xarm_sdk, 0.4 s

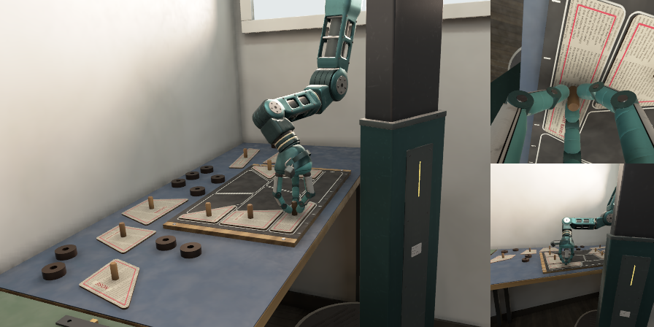R -48 337 861, 0 0 -100, 97 24 0, 13, tips 0 -13 152, 14 8 152, -14 8 152. Base. Camera -878 1044 1287, 80 -54 -27, -57 -82 -6
arm.set_servo_cartesian([-47.6, 336.6, 860.6, -179.9, 0.0, 104.1])
arm.set_gripper_position(76)
arm.move_thumb(0.0, -13.4, 152.1)
arm.move_index(13.6, 7.9, 152.5)
arm.move_middle(-13.6, 7.8, 152.3)
base.move(0.0, 0.0, 0.0)

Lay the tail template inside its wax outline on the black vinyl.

arm.set_servo_cartesian([-39.9, 334.5, 892.9, -179.6, 0.1, 101.9])
arm.set_gripper_position(274)
arm.move_thumb(0.0, -32.1, 152.2)
arm.move_index(28.4, 15.9, 152.4)
arm.move_middle(-28.4, 15.9, 152.2)
